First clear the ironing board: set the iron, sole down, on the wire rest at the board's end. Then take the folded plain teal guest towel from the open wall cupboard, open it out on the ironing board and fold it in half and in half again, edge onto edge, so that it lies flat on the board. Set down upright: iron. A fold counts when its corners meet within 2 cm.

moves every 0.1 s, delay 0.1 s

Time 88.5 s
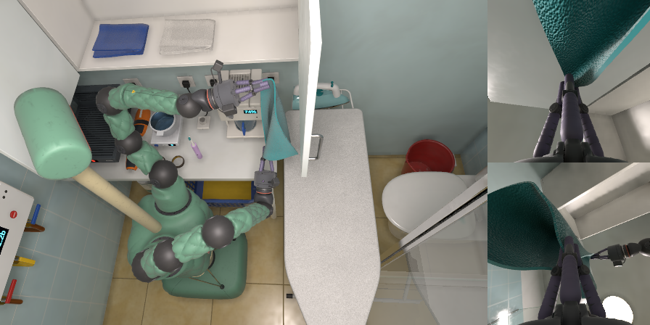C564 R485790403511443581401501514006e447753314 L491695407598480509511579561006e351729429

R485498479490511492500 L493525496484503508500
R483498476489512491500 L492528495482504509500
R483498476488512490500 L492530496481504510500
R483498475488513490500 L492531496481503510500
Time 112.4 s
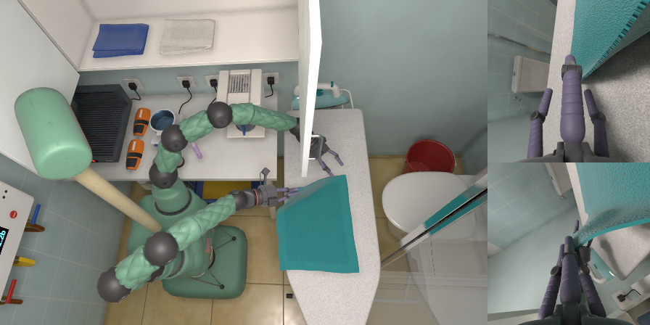C564 R511816369592531523473594480007e404749302 L554839400559553439419537454066e444761427

L493507495489509497500
hold
L497499498497502499500
hold
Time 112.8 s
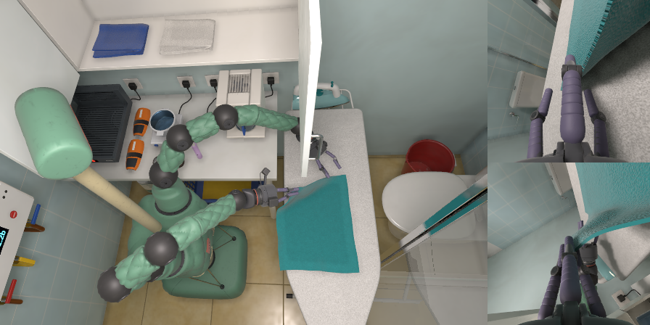C564 R511816369592531523473594480007e404749302 L552842399553541425415534459066e447770430

hold
hold
hold
L503499492
L506500485
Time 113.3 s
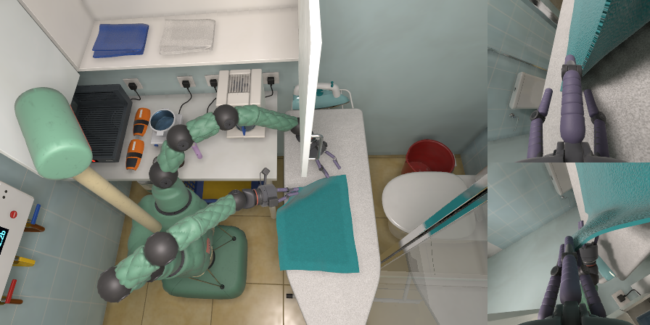C564 R511816369592531523473594480007e404749302 L552842398553540425415534459066e447770430

L508500479
L509500478
L509498480
L511496483
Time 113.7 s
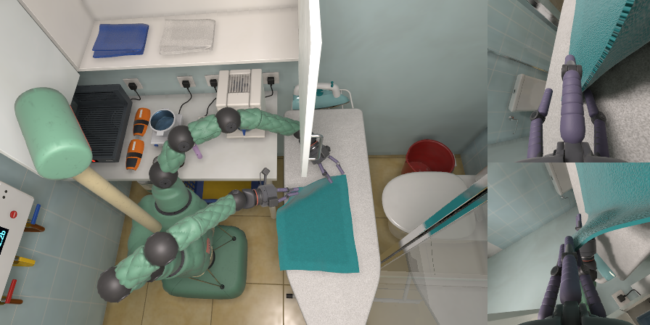C564 R511816369592531523473594480007e404749302 L555842392553540425415534459066e449771427

L512494488
L513492494501500499500
L514493497505501494500
L514497498509502490500
